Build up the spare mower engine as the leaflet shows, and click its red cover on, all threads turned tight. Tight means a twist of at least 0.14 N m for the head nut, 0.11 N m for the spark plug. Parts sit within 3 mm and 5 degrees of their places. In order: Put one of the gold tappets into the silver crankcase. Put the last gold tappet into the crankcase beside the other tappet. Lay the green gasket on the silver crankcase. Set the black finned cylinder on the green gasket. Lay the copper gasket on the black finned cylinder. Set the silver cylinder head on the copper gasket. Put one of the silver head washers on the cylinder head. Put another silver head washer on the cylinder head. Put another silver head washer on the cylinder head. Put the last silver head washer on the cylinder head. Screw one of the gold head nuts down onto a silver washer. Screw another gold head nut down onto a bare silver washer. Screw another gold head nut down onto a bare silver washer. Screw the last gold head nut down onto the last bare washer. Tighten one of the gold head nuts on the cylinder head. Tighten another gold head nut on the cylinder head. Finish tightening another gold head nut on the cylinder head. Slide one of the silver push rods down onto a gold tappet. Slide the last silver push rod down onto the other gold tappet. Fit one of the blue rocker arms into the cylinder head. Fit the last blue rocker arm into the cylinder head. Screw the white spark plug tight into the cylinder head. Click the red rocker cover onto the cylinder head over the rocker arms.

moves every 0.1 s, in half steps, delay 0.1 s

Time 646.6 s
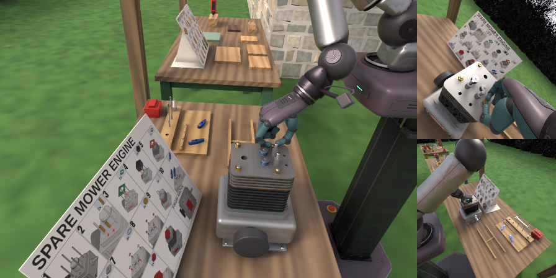C536 R542601390500600500401500484001t517535607i518559609m506543574r490540566l479539560e559490462

R503500500500564500500t501503498i501494497m500500497r500500497l500500497e476520447
R504500501500600500500t500504498
R506498499500622500500t501505498i501494497m500500497r500500497
R506500499500630500500t501507497i501493497m500500497r500500497l500500498e468544407
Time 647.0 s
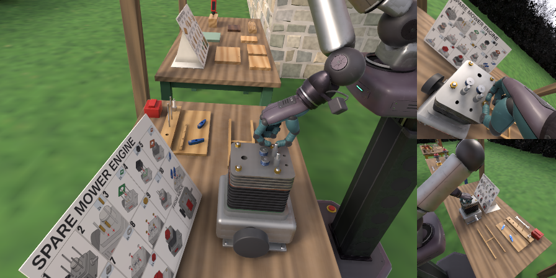C536 R542601390500600499402500519001t517534606i518558608m506544571r490540563l479539557e556492456

R506500499502634501500i501492496m500500497l501501498
R507500497503612500500t501508496m500500497r500500497l501501498
R506500499503574500500t502509496i502491496m500500497l500501498
hold
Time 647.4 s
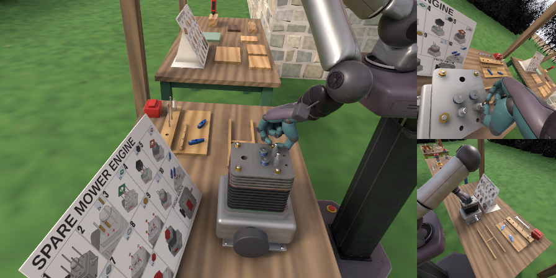C536 R542601390499600500436500576001t517535606i518558608m506544568r491540560l479540555e552498443

Ri502490495m500500497r499501498l500500498
R503500500
Rm500501498r500501498l500501498
R503500500500494500500t500507497i501492496
